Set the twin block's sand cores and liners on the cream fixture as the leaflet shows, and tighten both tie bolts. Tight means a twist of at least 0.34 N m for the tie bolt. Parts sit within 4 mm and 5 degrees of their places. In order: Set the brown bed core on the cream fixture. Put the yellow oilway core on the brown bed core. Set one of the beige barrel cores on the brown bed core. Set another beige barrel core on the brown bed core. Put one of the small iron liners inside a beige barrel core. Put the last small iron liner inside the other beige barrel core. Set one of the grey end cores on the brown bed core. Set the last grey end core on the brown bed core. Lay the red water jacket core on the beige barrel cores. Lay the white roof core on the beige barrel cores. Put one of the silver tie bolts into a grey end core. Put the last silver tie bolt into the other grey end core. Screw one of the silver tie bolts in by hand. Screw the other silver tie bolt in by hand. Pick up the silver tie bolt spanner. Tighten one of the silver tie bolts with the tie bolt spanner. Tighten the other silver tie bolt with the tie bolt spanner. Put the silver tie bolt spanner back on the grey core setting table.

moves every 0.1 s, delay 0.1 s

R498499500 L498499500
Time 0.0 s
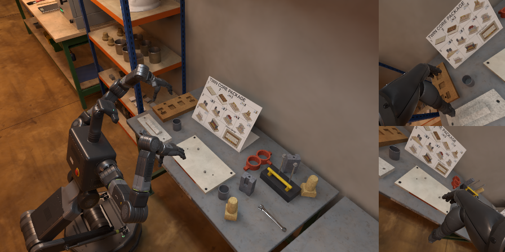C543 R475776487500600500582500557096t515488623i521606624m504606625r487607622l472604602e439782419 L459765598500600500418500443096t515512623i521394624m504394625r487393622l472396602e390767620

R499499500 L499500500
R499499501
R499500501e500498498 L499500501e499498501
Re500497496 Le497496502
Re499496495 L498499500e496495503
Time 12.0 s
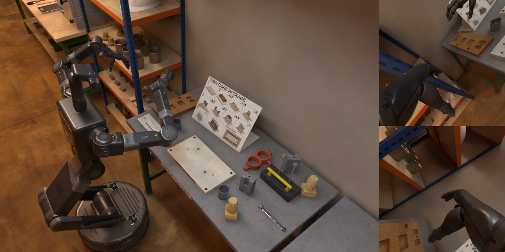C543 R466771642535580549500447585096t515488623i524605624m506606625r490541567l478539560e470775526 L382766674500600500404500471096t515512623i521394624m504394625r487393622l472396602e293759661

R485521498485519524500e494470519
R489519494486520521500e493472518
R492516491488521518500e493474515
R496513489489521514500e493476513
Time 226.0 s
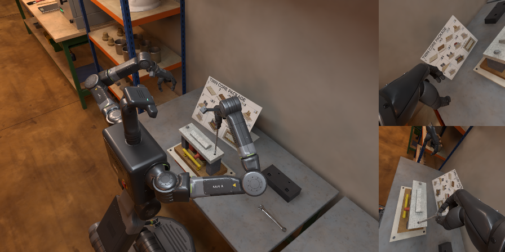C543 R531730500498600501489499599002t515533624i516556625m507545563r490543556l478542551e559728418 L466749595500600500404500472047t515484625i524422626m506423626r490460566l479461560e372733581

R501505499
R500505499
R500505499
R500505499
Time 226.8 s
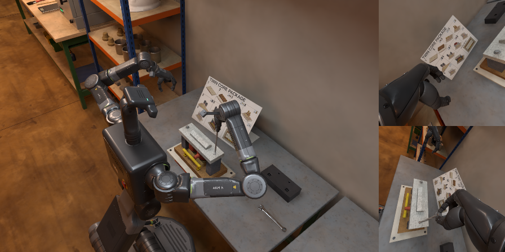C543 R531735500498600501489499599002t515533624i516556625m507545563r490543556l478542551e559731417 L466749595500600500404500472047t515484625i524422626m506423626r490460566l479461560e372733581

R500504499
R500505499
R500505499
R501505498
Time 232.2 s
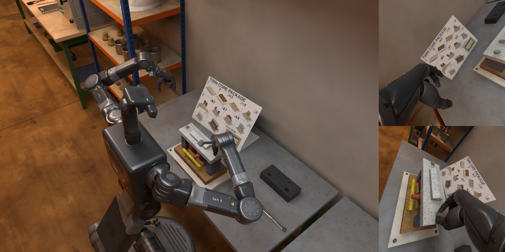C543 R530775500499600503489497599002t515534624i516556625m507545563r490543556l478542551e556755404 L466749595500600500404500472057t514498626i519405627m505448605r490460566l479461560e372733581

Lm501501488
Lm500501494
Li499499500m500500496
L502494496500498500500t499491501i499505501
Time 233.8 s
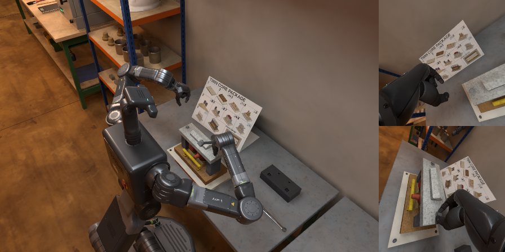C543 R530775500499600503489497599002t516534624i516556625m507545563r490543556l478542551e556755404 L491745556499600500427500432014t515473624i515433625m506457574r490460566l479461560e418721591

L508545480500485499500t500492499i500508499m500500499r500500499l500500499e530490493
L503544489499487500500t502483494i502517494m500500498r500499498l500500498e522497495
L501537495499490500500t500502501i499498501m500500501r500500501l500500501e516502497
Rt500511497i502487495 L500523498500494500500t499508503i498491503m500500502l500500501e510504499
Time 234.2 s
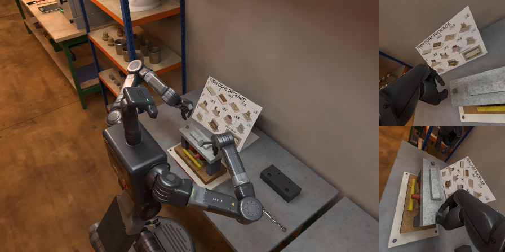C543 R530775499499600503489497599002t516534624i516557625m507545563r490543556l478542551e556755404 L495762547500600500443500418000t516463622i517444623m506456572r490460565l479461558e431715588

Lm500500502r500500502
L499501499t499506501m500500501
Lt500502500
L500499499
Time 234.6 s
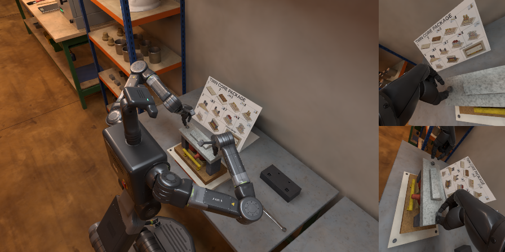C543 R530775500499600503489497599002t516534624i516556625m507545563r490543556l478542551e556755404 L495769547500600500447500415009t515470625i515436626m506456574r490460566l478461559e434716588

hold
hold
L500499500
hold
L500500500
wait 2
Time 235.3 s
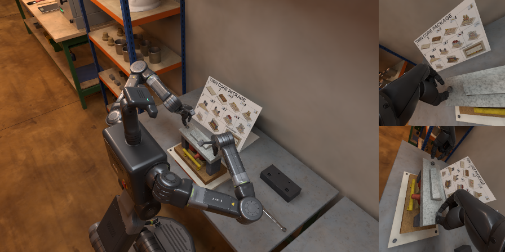C543 R530775500499600503489497599002t516534624i516556625m507545563r490543556l478542551e556755404 L495769547500600500447500415010t515471624i515436626m506456574r490460566l478461559e434716588

hold
R501501499498500499500t500506499i501493498 L500506499
R502501499497496499500t500499500i500499500 L499514499
R502502499497479499500i500501500 L499516499
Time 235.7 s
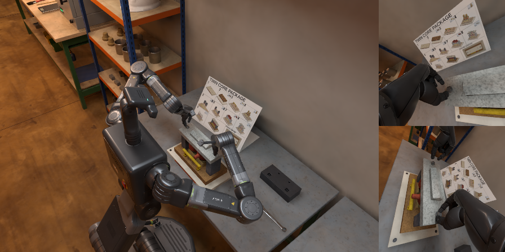C543 R530775500500600502489498599002t516533625i516557625m507545563r490543556l478542551e556755405 L495771547500600500447500415010t515471624i515436626m506456574r490460566l478461559e434717588

R502502499499460499500t500498500i500502500 L500513499
R501502499500448500500t500498500 L501508499
R500502499500445500500t500497500i500502500
R499501499499444500500t499496500i499505500m500500502r500499504l500499503
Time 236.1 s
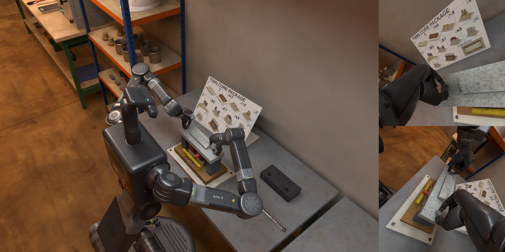C543 R531775500501600501437500577007t516531625i516560626m507545563r490543556l478542551e556755410 L495776547500600500447500415010t515471624i515436626m506456574r490460566l478461559e435720588

R498501498499443500500t499504500i500499500m499499511r500497510l501497509 Lt500497500i500503500
R498501498499443500500t499506500e499491547 Lt500494500i501506500
R498500499499446500500i501497500e501474541
R499498499499464500500t500502499i501494498e502472524 Lt500499500i500502500
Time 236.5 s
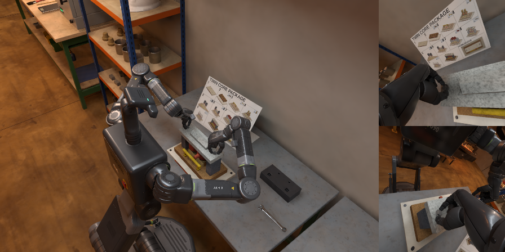C543 R530776499501600501400500508007t515532625i515564627m506543573r490540565l479539559e556754427 L495776547500600500447500415006t515469625i515438626m506456574r490460566l478461559e435720588

R500499499500487500500t501507498i502489497m500500499l500501499e502480506 L499499499500503500500t501495498i501505498m500500499r500500499
R500500498500518500500t501508498i502488497m500500497r500501498l500500498e504490482 L499500499500521500500t501493497i501508497m500500497r500500497l501500498
R500500498500543500500t501507498i501490498r500500497l501500497 L500500498500542500500t500492498i501508498
R500501498500553500500t501507498i501491498m500500497l501500497 L499500498500552500500t500492498i501508498m500500497r500500497l501500497e438512509
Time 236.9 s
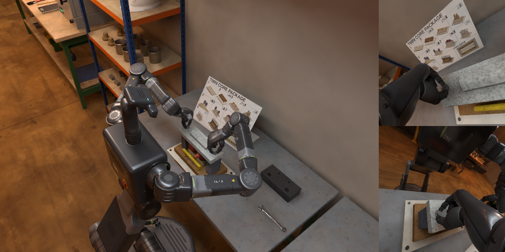C543 R530775500501600500400501505002t514535624i516560626m506544572r490540565l479539558e558745430 L495776547499600500432499427003t516466624i516441625m506456573r490460564l479461558e431721589

R501501498501554500500t502509497i501490497m500500497r500500497 L499500498500553499500t500492498i502509497m500500497r500500497e440510504
R501501499501550500500t502511497i501489497m500500497r500500497l500500498 L499500499500549499500t500492498i502510497m500500497l500500498
R501501499501547500500t503512496i502488496m500500497l500500498 L499500498500546500500t500491497i502512496m500500497r500500497l500500498
R500501498501545501500t503513496m500500497r500500497l500501498 L499500498499544500500t500490497i502513496m500500497l500499498
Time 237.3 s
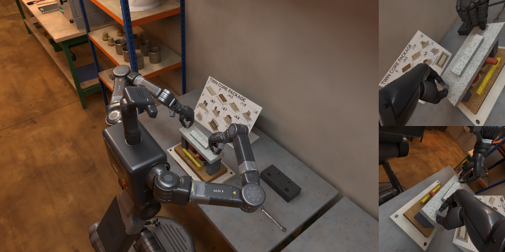C543 R530775500501600500429501570002t514534624i516558625m506544568r490540561l479539555e558745412 L495775548500600501400500491001t516464624i516441625m506456569r490460561l479461556e408725591

R500501498501545501500 L499501498499544500500t500491497m500500497r500500497l501499498e489504499
R500501498501544500500t503514496i501489496m500500497r500501498l500501498 L499501499499544500500m500500497r500499497l501499498
R499501498500544500500 L499501499500544501500m500500497l500499498e510509503
R499501499500546500500 L499501499500545501500m500500497e521515504
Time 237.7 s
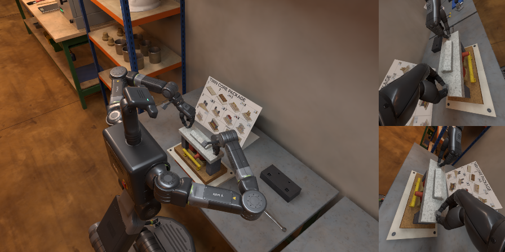C543 R531775499501600500483500599001t514535624i516558625m506544565r490540558l479540553e557742403 L496775548500600501414500551001t516464623i516441626m507456566r490459558l479459553e404727591

R499501500501547500500i502488496m500501498r500501498l500501499e503491514 L498501498499547501500
R499501500501549500500 L498501499499550501500i502514495m500499498r499499499l500499499
R499501500500554500500 L498501499500554501500
R498501500500556500500r499501499l500501499 L498501499500556501500
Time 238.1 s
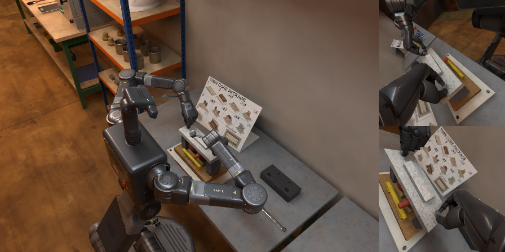C543 R531775499500600500550500587002t514534624i516557625m506545563r490541557l478541552e558738408 L496775547501600500466500594001t515464623i516441626m507455563r490458557l478458552e414731592

R498501501500557500500e499482560 L498501500500557501500r500499499
R498501501501544500500e496474546 L498501500500544501500
R499501501500522499500 L498501500500522501500
Rt505515495i501491497r500501500 L497500500501506501500
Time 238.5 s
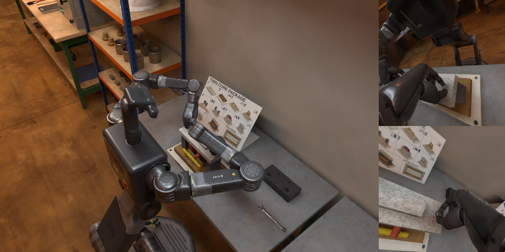C543 R531775499500600500593500537002t513534625i516556625m506545563r490542556l478542551e558732429 L496775547501600499532500595001t515464623i516441625m507455562r490458556l478458551e433733590

R499500500
hold
R499499500500500500500 L499499500500500500500
Rt506515495
hold
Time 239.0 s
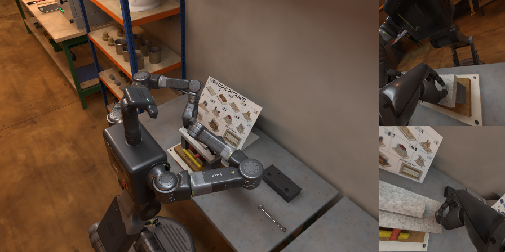C543 R531775499501600499594499535002t513534624i516557625m506545563r490543556l478542551e558731431 L496775547501600499534500594002t514464623i516441625m507455562r490458556l478458551e434733590

hold
R499499500500500500500 L499499500500500500500
hold
hold
hold
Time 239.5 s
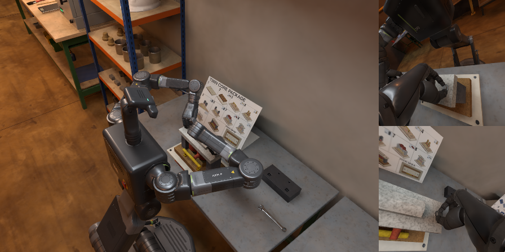C543 R531775499501600499594499535002t515534624i516557625m506545563r490543556l478542551e558731431 L496775547502600499534500594002t514464623i516441625m507455562r490458556l478458551e434733590

Rt504513496i501492497 Lt503491498i502512496
R500500500t502506499i501496499 L499500500t501496499i501505498
R499501501501501501500t500499500i500501500e500495499 L499501500501500501500t499500500i500499500
Rt500499500 L499501501501500502500t500501500
R499501500t500499500i499502500 Lt500502500i500498500
Rt500498500i499502500 Lt501503500i500498500
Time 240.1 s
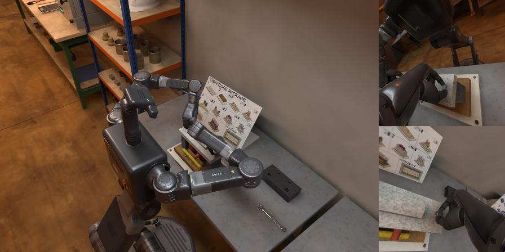C543 R531775499500600500594500534005t515532625i516558625m506545563r490543556l478542551e558729431 L496775547500600499534500594004t514465624i516439625m507455562r490458556l478458551e435733590

Rt500496500i499504500 Lt500504500i499497500
Rt500496500i499507500m500498503r500499502l501498502 Lt500502500
Rt501496500i499507500m500497505r500498506l500499503 Li500498500
R499500499501500500500i500504500m500499507r500499504l500499504 Li500498500
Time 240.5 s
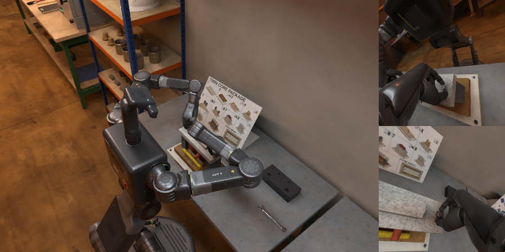C543 R530776499500600500594500534010t514528625i515563625m506544564r490542557l478541552e558729431 L495776548500600500534500594008t514469624i515437625m507455562r490458556l478458551e435733590

R499499499501499500500t501501500i500501500m500500504r500499503l500499503 L499499498501499500500
R500499499500485500500i500499500m500500503r500500502l501498504e501493484 L499499498501485500500
R500499499500466500500t500502500m500500502 L499499499500466500500
R499499498500453500500m500500502r500500502l501499504 L499499499500453499500i500501500e457498507
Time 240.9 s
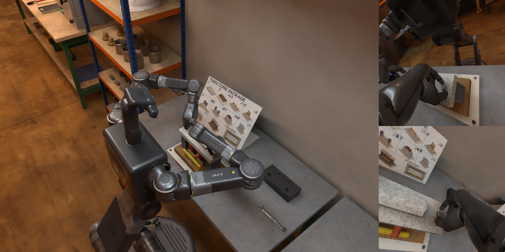C543 R531776500500600500588500548012t515528625i515566625m506542570r490541562l478539556e558729428 L496776547500600501520500598009t514469624i515435625m507455562r490458556l478458551e433733590

R499499498501450500500m500500502r500500502l500500502 L499499499500449499500
R500498498501449500500m500500502r500500502 L500499499500449499500
R501499499501450500500m500500502r500500502l500500501 L500499500499451499500i500502500
R501499499501452500500 L500498500499453499500e467492499
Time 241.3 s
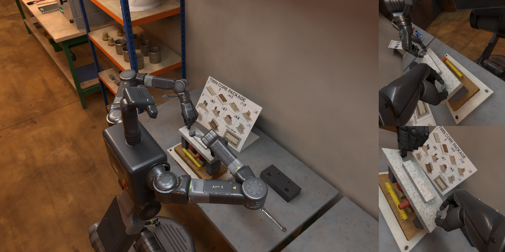C543 R530776499500600499536501593010t515529625i515566625m506542572r490541564l478539559e558731408 L495776547500600501451499587009t514469624i515435626m507455562r490458556l478458551e415733592

R501499500501453500500m500501502 L500499500500454500500
R501498500501455500500r500499501 L499499499500455500500i500502499
R501499500501456501500 L499499499500455499500i500502499
R500499500500456501500 L500499499500456499500
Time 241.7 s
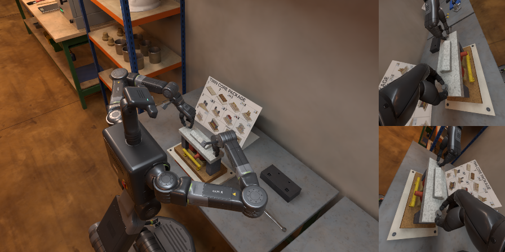C543 R530776499501600500471501596011t515529625i515565625m507543574r490540566l478539560e557734401 L495776547499600500408499539009t514469624i515436625m507455562r490458556l478458551e404730591

R500499500500455500500 L500499499500455500500
R500499500500453500500 L500499500500454500500e525501503
R500500500500452500500 L500499500500452500500
R499500500500451500500t500502500i500499500 L501500499500450500500t501500500i500499500m500502509r500502507l501503507
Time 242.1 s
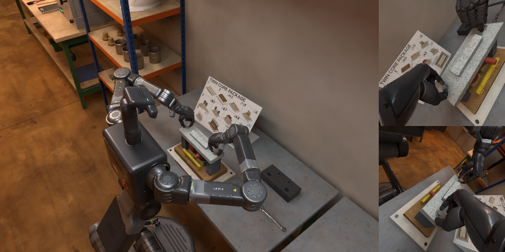C543 R531776499500600500418500558011t515529625i515565625m507543574r490540566l478539560e559738410 L495776547500600500403500476008t514469624i515437625m507455562r490458556l478458551e408729592

R499500499500450500500t500506500i501496500 L501499499500449500500t501497501i500498501m500502512r500502510l501503508e559487495
R500499499500450500500 L500499499500450500500
R500499499500465499500t500506500i500498500e497496532 L499499499501465500500t501500500i500501500e544486490
R500499499500486499500t500504499i500496499 L499499499501485501500t501496498i500506498m500499500r501500500
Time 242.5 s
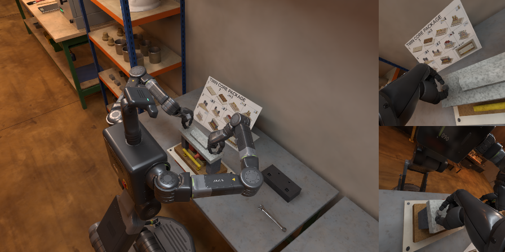C543 R530776500499600501400499492006t516532625i516564626m507543574r490540566l478539560e558741428 L496776547501600499441500419007t514468625i515435626m507457574r490460565l479461559e430726590

R499500499499516499500t500506498i501493498m500500498r500501498l501501498 L499499499501515501500t502494498i501507498m500500497r500500497l500500498
R499500499500541499500i501492498m500500497r500500497 L500500499500541501500t501492498i501507498
R500500499500553499500t500507498i501491498m500500497l501500497e503499453 L499500500500553501500t501492498i501505499m500500497r500500497l500500497
R500501498500554500500t501507498m500500497r500500497l500500497 L499500500500554500500t500492498i501506499m500500497r500500497
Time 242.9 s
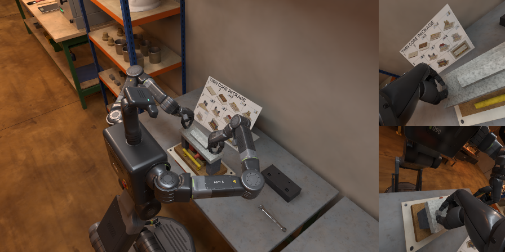C543 R530776500501600500403501523002t514535624i516561625m507543572r490540564l479540558e559740425 L496776547500600500420500440004t516467624i516440624m507457571r490460563l479461557e426725591

R500501499501551501500t502509498i501492498m500500497r500500497e498492457 L499500500500551500500t499491498i501508498m500500497l501499498
R501501499501548500500t503510497i501492498m500500497r500500497l500500498 L500500500500548499500t499491497i501510497m500500497r500500497l501499498
R501501499501547500500t503512496i501491497m500500497r500500497l500501498 L500500500499547499500t500490497i502512496m500500497r500500497l501499498
R500501499501545500500t503513496i502490497m500500497l501501498 L500500499499545500500m500500497l500500498
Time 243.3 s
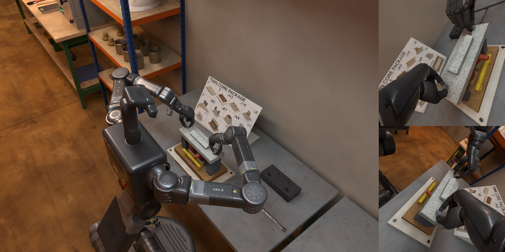C543 R530776499501600500442501581001t514535624i516560625m507543569r490540561l479539555e558737407 L495776547500600501400500508001t515464624i516440625m507456568r490460560l479460555e406729592

R499501499501544500500i502489496m500500497r500501498l501501498 L500500499499543500500m500500497r500499498l500500498
R499501499501544500500 L500500499499544500500m500500497r500499498
R499501499501545500500m500501497r500501498l500501498 L499500500499545500500m500499498l500499498e520514502
R499501500500547500500 L499500500500547500500
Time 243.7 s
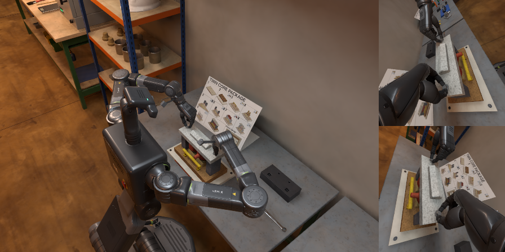C543 R531776499500600500501500600001t514536624i516559625m507544565r490541559l479541553e557733401 L496776547500600501424500565001t515464624i516441624m507456564r490459557l479460552e406731592

R499501500500550500500 L499500500500550500500t500491497m500499499r499499499
R499501501500553500500i501490497m500501499r499501499l500501499 L499500500500553501500
R499501501500557500500 L499500500500556501500e549504496
R498500501500558500500e498485564 L499500500500557501500e552497492
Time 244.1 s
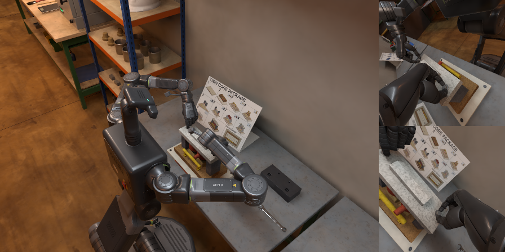C543 R531776499499600500567501574002t513535624i516559624m507545563r490542557l478542551e559731412 L496776547500600501486499599001t515464623i516441624m507455563r490458556l478459551e420736592

R499500501500542499500t504513496r500501499e494481548 L499500500500542501500
R499500501500520498500 L499500500500519500500
hold
hold
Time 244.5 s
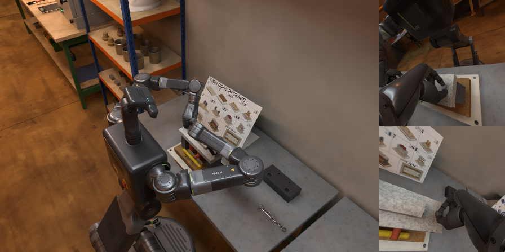C543 R530776499500600500594500535002t513535624i516558624m507545563r490543556l478542551e558725430 L496776547500600500534500594001t515464624i516441624m507455563r490458556l478459551e435736590

R499499500
Rt506514496
hold
hold
hold
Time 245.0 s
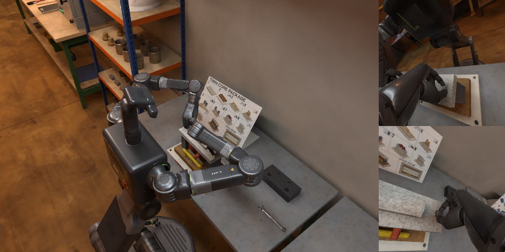C543 R530776499500600500594500535002t514535624i516558625m507545563r490543556l478542551e558725430 L496776547500600500534500594001t515464624i516441624m507455563r490458556l478459551e435736590

Rt502507498i500496499 Lt501495499i501505499
R500501502t499500500i500499500e499496501 Lt500501500i500501500
Rt500499500i500501500e500494499 Li500499500
Rt501499500i500502500 Lt500502500i500498500
Rt501498500i500503500 Lt500502500i500498500
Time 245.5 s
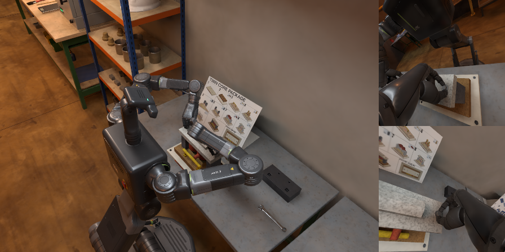C543 R531776499501600500594499535004t512533625i516559625m507545563r490543556l478542551e557724430 L495776547500600500534500594003t514466624i516440625m507455563r490458556l478459551e435736590

Ri500503500 L500500500500500500500
Rt502497500i500503500 Li500499500
R499500500i500501500
Ri500499500
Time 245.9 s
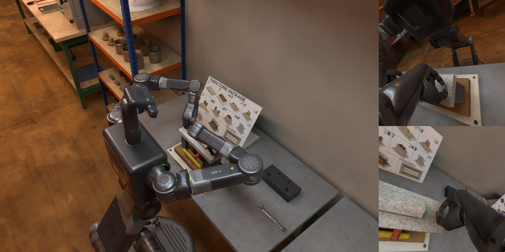C543 R531776499500600500594500535008t512531624i516562625m507545563r490543556l478542551e557723430 L495776547500600500534500594006t514468624i516438625m507455563r490458556l478459551e435736590

hold
R499499499501489500500 L500499499501489500500
R499499499500470500500 L499499499501470500500
R500499499500455500500t501501499e503505450 L499499499500455500500i499499500e459498507
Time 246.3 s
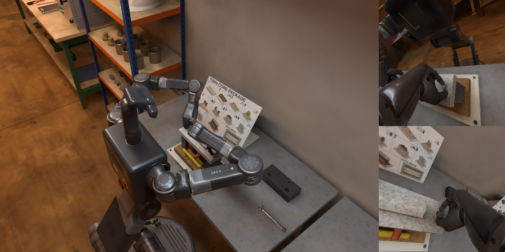C543 R530776500500600500592500540010t514529625i516562625m507545563r490543556l478542551e558724428 L495776547500600500529500596006t514468624i516438625m507455563r490458556l478459551e434736590

R500499498500450500500 L499500499500450499500
R500499498501450500500 L500500499500450499500
R500500499501451500500 L500500499499451499500i500501499
R500499499501453500500t499500501 L500499500499453499500e465492499
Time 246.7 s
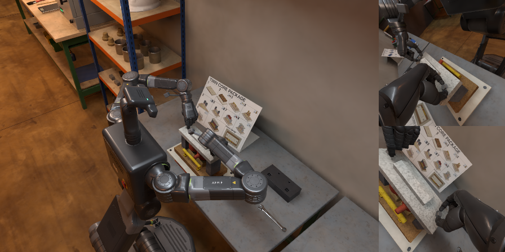C543 R530776499501600499548501588009t515530624i516562625m507545563r490543556l478542551e558727409 L495776547500600501463499593007t514468624i515436625m507455563r490458556l478459551e417735592

R500499499501456501500 L499499500500456499500
R500499500500457501500 L499498499500458500500i500501500
R500499500500456501500i500498499 L499498499500457500500
R500499500501456500500 L500499499500456500500i500502500
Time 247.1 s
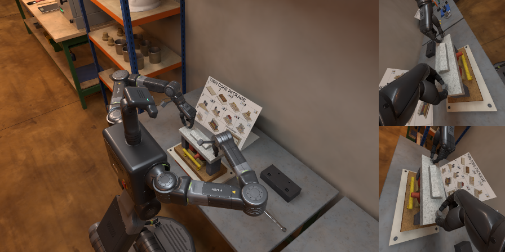C543 R530776499501600499485501599010t514530625i516563625m507545563r490543556l478542551e557730401 L495776547500600501414499552007t514468624i515437624m507455563r490458556l478459551e405732592

R500499499501455500500 L500500499500455500500i500501500
R500500499500454500500 L500499499500454499500
R500500499500453500500i500499500 L500499499500453499500
R500500500500450500500 L500499499500450500500e547501501
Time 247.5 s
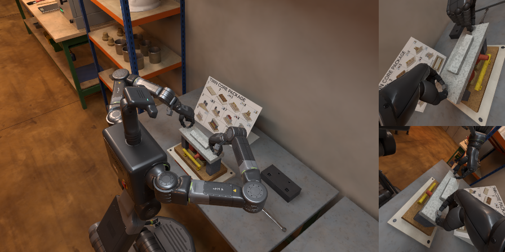C543 R530776499501600500429500570009t514530625i516562624m507545563r490543556l478542551e559735408 L495776547500600500400500491007t514468624i515438624m507455563r490458556l478459551e407731592

R500500500500450500500t501506500i499504501m499498512r500498510l501497509 L501499499500449500500t501497500i500501501m499501512r500502510l501502508
R500500499499449500500e497501548 L501500499500448500500e564493493
R500500499499458499500t501506500 L500499499501458500500t501499501l500501507
R499499499500477499500t501503499i501496500m500501503l500500502 L500499499501477501500t501502500i500504500e530491493
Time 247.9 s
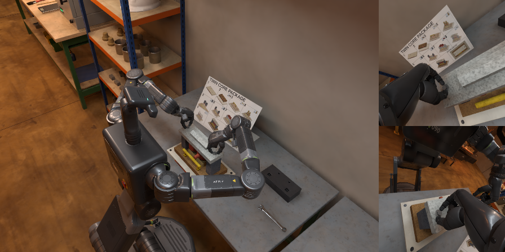C543 R531776499500600500400500506007t514533625i515565625m506543571r490540563l479539557e559738426 L495776547501600499431500428005t514467624i515438625m506457571r490460564l479461557e428730591

R499500499500503499500t501507497i501492498m500501498r500500499l500500499 L499500499500503501500t501501500i500504500
R498499499500531499500m500500497r500500497l500500497e504498470 L499500499500531501500i500504500
R499499499500549500500t501508498i501492498m500500497 L498500499500549501500t501496499i500501499
R499500498500555500500m500500497r500500497l500500497 L498500499500554500500t501490498i501505498m500500498r500499498l501500499e439507504
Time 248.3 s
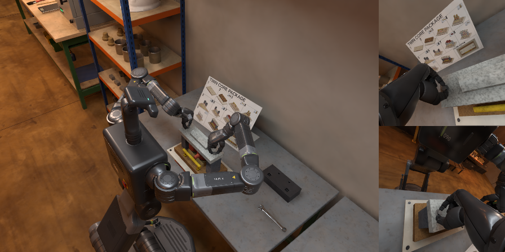C543 R531776500501600500400501505003t515536624i515563625m506544572r490541565l479539558e559737426 L496776547500600500431500427006t515469624i516441626m506456575r490460566l478461559e429729591

R500500498501554500500t502507498i501495499m500500497r500500497 L499500499500554500500t501491498i501506498m500500497r500500497l501500497
R500501499501550500500t502509498i500495499m500500497l501501498 L499500499500550500500
R500501499501547501500t503510497i501493498m500500497r500501497l501501498e496486466 L499500499499547499500t500494498i501508497m500500497r500500497
R500501499501545500500 L500501499499545499500t500493498i502510497m500500497r500500497l500500498
